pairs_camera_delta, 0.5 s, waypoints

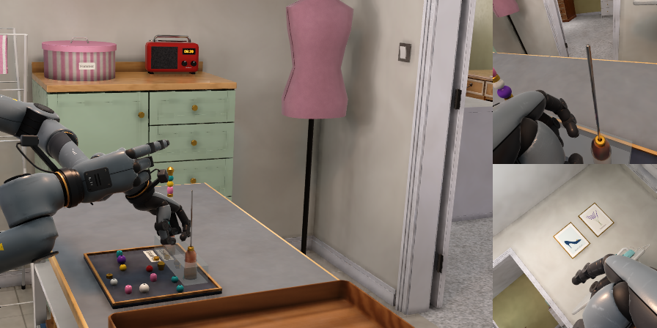R -193 -14 1256, 31 -19 93, 93 -16 -35, 68, tips 17 -12 122, 29 101 125, 6 44 75, -13 40 67. L -155 179 1602, 29 96 -1, -37 10 -92, 10, tips 17 -28 107, 26 -64 109, 6 -44 75, -13 -40 66. Base. Camera 640, 4 -97 -23

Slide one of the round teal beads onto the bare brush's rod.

R: position x=-1 y=+19 z=+32 rotation rx=-8.1 ry=-2.3 rz=+3.1 grip=-32 thumb thumb_x=+0 thumb_y=+21 thumb_z=-8 index index_x=-2 index_y=-26 index_z=-15 middle middle_x=+0 middle_y=+0 middle_z=-1 ring ring_x=+0 ring_y=+0 ring_z=+0 | L: position x=-54 y=-37 z=+30 rotation rx=+0.3 ry=+2.1 rz=-1.1 grip=+1 thumb thumb_x=+0 thumb_y=+0 thumb_z=+0 index index_x=-1 index_y=+0 index_z=+0 middle middle_x=+0 middle_y=+0 middle_z=+0 ring ring_x=+0 ring_y=+0 ring_z=+0 | base forward=+0 left=+0 turn_left=+0.0
